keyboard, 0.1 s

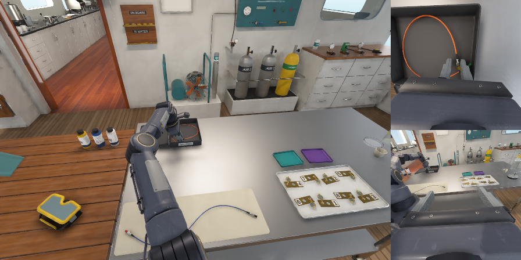R 400 415 -92, -8 19 98, 100 -2 9, 110. L -85 666 777, 28 95 15, 6 14 -99, 21. Base. Head 56 38. Camera 699, 0 62 79, 100 0 0

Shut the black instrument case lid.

L> r4
